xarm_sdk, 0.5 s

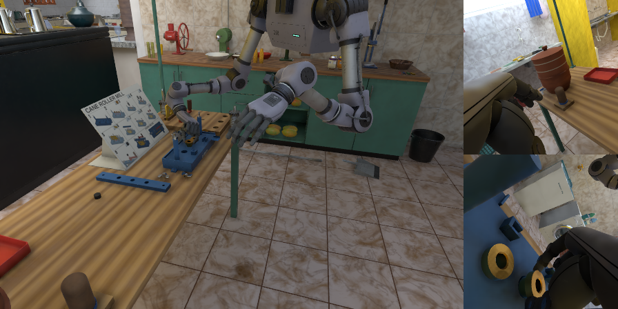R 422 -223 66, 31 36 -88, -59 80 12, 19, tips 15 22 124, 22 69 125, 5 45 63, -12 43 56, -28 40 51. L 457 326 324, 39 -15 -91, -86 -41 -30, 96, tips 15 12 123, 26 -105 124, 5 -106 125, -16 -106 122, -40 -102 103. Base. Camera 821 917 645, -42 -77 -48, -88 48 1
right.set_servo_cartesian([421.6, -222.6, 66.0, 172.4, 27.5, -147.2])
right.set_gripper_position(170)
right.move_thumb(14.5, 22.4, 123.9)
right.move_index(22.4, 68.7, 125.5)
right.move_middle(5.0, 44.7, 62.8)
right.move_ring(-11.8, 42.6, 55.6)
right.move_little(-27.8, 40.3, 51.0)
left.set_servo_cartesian([457.4, 326.3, 323.6, -161.5, -16.6, -70.1])
left.set_gripper_position(850)
left.move_thumb(15.0, 12.0, 123.1)
left.move_index(25.9, -105.5, 124.4)
left.move_middle(5.0, -106.2, 125.3)
left.move_ring(-16.1, -106.3, 121.7)
left.move_little(-39.7, -102.0, 103.2)
base.move(0.0, 0.0, 0.0)

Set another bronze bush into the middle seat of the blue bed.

right.set_servo_cartesian([421.3, -223.0, 54.6, 172.5, 27.5, -147.2])
right.set_gripper_position(36)
right.move_thumb(19.3, 49.6, 115.8)
right.move_index(20.4, 41.9, 115.3)
right.move_ring(-11.6, 42.6, 55.5)
right.move_little(-27.6, 40.4, 51.0)
left.set_servo_cartesian([457.8, 326.3, 323.8, -161.5, -16.6, -70.1])
base.move(0.1, -0.2, 0.0)
